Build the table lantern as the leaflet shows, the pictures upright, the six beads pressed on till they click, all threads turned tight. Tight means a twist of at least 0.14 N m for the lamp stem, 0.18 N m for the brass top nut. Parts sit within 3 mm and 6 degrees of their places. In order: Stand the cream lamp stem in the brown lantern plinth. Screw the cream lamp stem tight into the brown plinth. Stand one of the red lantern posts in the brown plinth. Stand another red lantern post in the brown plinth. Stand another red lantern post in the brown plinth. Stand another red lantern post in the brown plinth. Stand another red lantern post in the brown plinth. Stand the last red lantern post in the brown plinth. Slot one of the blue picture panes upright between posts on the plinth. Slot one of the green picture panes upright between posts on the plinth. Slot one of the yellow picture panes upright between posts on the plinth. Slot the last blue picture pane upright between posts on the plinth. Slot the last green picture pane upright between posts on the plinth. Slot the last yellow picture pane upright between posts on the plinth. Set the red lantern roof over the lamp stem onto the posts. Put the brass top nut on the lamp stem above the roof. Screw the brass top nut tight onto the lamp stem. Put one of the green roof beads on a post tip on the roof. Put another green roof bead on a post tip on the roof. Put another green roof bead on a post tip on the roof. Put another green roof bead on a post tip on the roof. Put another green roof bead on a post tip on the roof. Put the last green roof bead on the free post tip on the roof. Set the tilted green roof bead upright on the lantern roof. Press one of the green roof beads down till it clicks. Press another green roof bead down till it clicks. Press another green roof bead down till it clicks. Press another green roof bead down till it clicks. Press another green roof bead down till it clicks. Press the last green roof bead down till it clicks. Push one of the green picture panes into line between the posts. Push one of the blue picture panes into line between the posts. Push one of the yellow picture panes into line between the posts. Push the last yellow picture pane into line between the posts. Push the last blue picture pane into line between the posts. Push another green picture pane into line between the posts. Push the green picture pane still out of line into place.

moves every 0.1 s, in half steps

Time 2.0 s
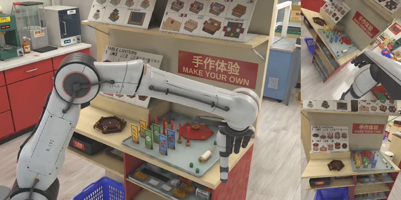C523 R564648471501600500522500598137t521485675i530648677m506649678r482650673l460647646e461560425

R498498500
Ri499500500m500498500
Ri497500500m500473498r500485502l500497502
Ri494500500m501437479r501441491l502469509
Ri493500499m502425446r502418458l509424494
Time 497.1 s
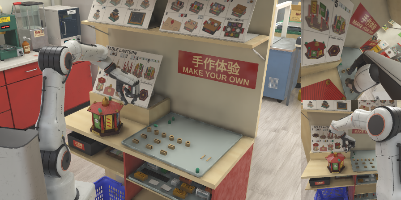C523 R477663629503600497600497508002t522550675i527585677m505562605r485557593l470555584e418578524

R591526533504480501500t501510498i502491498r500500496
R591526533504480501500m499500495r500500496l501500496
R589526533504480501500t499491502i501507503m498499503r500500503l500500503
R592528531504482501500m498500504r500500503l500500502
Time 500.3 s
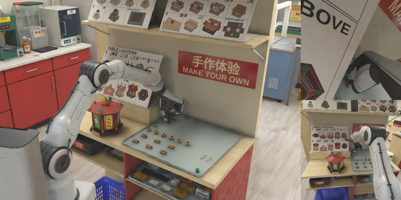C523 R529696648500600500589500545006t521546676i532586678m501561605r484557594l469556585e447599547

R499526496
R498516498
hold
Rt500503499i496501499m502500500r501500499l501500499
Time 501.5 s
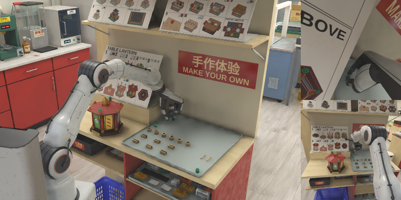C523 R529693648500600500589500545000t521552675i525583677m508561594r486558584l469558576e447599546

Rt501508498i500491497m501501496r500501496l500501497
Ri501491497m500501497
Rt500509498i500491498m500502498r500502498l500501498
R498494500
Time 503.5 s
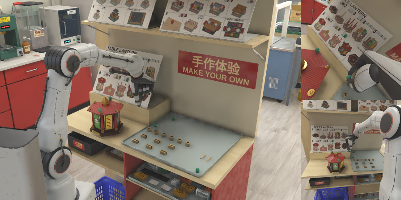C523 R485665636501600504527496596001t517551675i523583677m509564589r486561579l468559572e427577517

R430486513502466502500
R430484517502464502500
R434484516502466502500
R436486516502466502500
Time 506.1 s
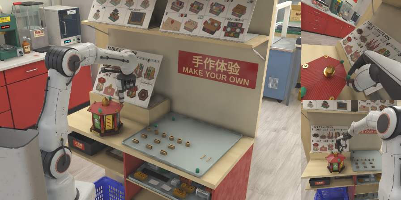C523 R462664642495600504488495599002t518551676i523584678m510563592r486561581l469559574e426578519

R500504498500500502500
R501504496
R501506496
R500508498
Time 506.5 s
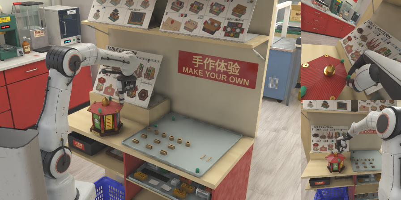C523 R463666642494600504488495599002t518551676i523584678m510563592r486561581l469559574e427578520

R498508498
R498508498
R500506498
Rt501506499i500493498
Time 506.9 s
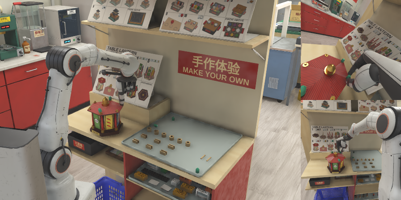C523 R463667642494600504488495599001t518551676i523583678m510563592r486561581l469559574e427578520

R498498498t501508498i501492497m500500499r500500499l501500499
Rm500501498
Rr499501498l500501499
Rm500501498l500501499
hold
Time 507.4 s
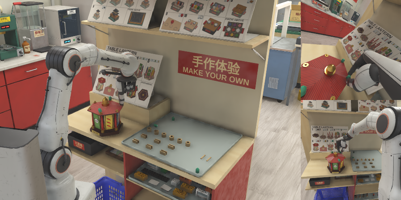C523 R462666642494600504488495599001t518551676i523583677m510564590r485561580l469560573e427578520

hold
Rt500504499i500496499
Rt500499500i500499500m500500501
Ri500501500
Rt500498500i500502500
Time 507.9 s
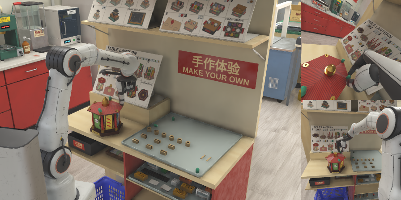C523 R462666642494600504488495599004t518550677i523584678m510564590r485561580l469560572e427578520

Ri500502500
Rt501497500i500503500
R500498498t501496500m500499501r500499502l500499501
Rt502496500i499502500m500497505r501497504l501498505
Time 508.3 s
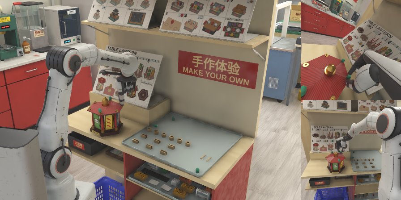C523 R462667642494600504488495599008t518547677i523587678m510564590r485561580l468559573e427578520

Rt502497500m500496507r501496506l501498504
Rt502499500i499501500m499499510r500498508l501498507
Rm499501508r500499506l500500505
Rt501500500r500500506l500500504
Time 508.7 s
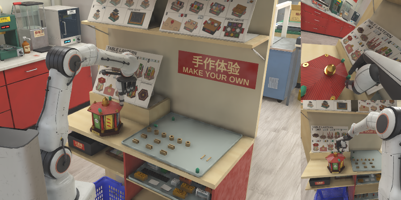C523 R463667642494600504488495599010t520544677i522589678m509561601r486557589l469557581e427578520

Rm500500503r500500503l501500502
Rm500500503r500500503l501500502
Rl501499502
R500488498
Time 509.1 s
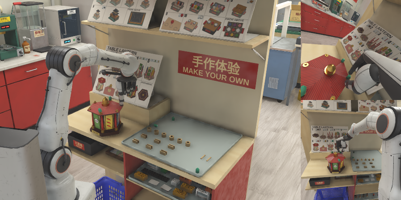C523 R463667642494600504488495599010t521544677i522589678m509562605r486557594l470556584e427578520

R500468498l500499501
R514464492500504500500t501501500
R534478484500508500500t501505499i500496499m500500499r500501499l500500499
R558502474498514500500t500502500i500499500m500500501r499500500l501500500
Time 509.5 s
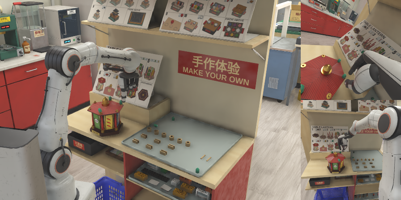C523 R468661640494600504492495600006t522547676i522587677m509562605r486557593l470556584e427578519

R577522468498518500500t500502500i500499500m499500500
R590534464498522500500t500505499i500495499m500500497r500500498l500500498
R594536463498524498500t500499500i499500500m500501500r501500500l500500501
R595536471496524497500t500503499i500497499m500500499r500500499l500500499
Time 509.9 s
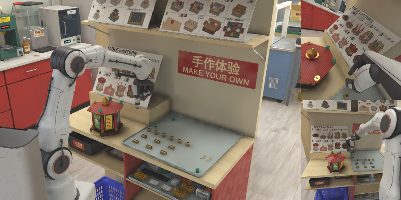C523 R488669633495600504509497600004t522549676i522586677m509562604r486557593l470555584e431579519

R597538484496524497500t500497501i500502501m500500502r500500501l501500501
R597540502497526495500t500501500i500499500m500500501
R594540520497528495500t500505499i500496499m500500497r500501497l500501498
R589540537497528495500t500498500i500501500m500500501r500500501l500500501
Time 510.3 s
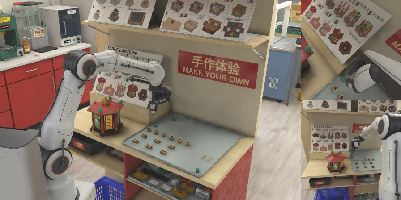C523 R509678634496600502529500596000t522551675i523583677m509562603r486557591l470556583e440583525

R581540554499526496500
R575536567499524494500t500496501
R570534572499524494500
R564532571499522494500
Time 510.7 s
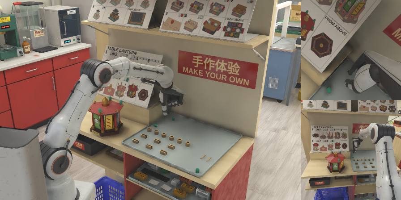C523 R526686649497600500546502589006t521547676i522586678m509562606r486557594l470555585e451595539

R557530566499520494500
R541524551501514494500
R521518528503508494500
R506512513503504496500
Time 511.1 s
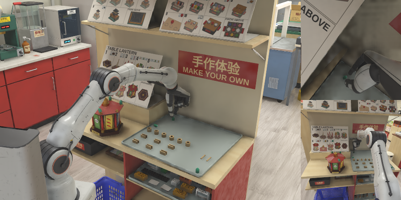C523 R535692657499600499554501584006t521547676i522586678m509562606r486557594l470555585e457607549

R499506506
hold
hold
R498498500
R498498500
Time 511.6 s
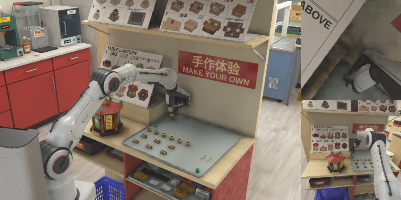C523 R535693658500600500554500584006t521547676i522586678m509562606r486557594l470555585e457608549

hold
hold
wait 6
R498510502
R495522503
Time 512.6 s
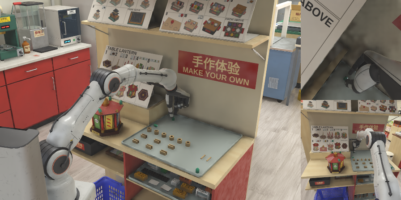C523 R534694659499600500554500584006t521547676i522586678m509562606r486557594l470555585e457608549

R496528501
R498522500
R498512498
hold
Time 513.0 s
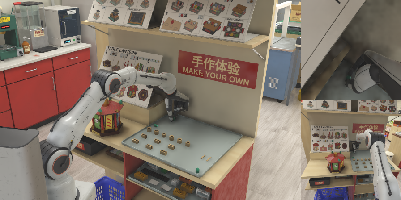C523 R534699659499600500554500584006t521547676i522586678m509562606r486557594l470555585e458610550

hold
Rt500503500i500499500
Rt500505500i500497500
Rt500505500
Rt500504500i500497500
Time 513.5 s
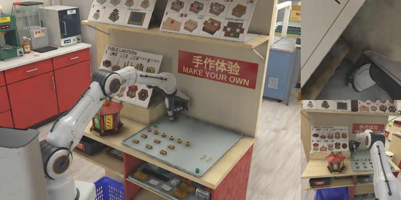C523 R534699659500600500554500584002t522550677i522585678m509562606r486557594l470555585e458609550

Rt500503499i500497499m500500499r500500499l500500499
Rt501507497i501493497m500500496r500500496l501500496
R498496500t501511496i502489496m500499495
R500486500m500500495r500500496l501501496
R500474498m500500495r500500496l501501496
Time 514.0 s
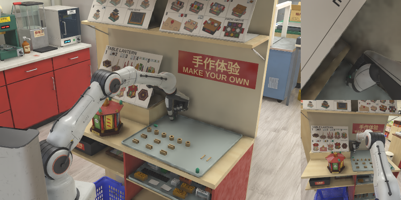C523 R534698659499600500554500584000t522551676i523583677m509562601r486557590l470556581e458609550

R498466498m500500496r500500496
R498470498m500500496r500501496l500501497
R498482500m500500496r500501496l500501497
Rm500500496r499501496l500501497
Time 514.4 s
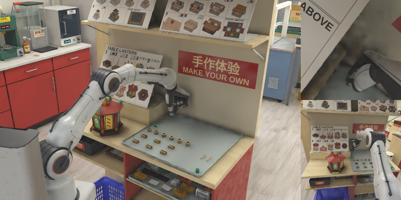C523 R534692659500600500554500584000t522551676i523583677m509562595r487557584l470557576e457608550

Rm500500496r499501496l500501497
Rm500501496
R498494498r500502498l500501498
R495480495m500502498
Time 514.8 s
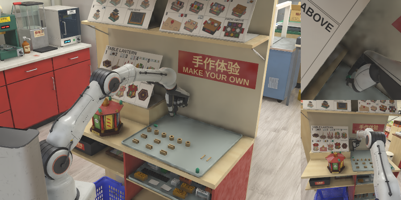C523 R534692659500600500554500584001t522551676i523583677m510563590r486558580l469559573e457608550

R488462490500498500500
R469456472500492500500r499502499
R448460452500486500500
R435464437500482500500
